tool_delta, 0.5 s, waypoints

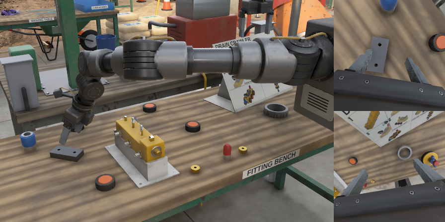R 334 294 1331, 0 100 0, 92 0 40, 110. L -330 562 1018, -43 90 11, 32 3 95, 80. Base. Camera 1448, -1 42 91, 100 1 0

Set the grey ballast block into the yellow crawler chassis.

R500500500 L498477502498498495500 B500500500
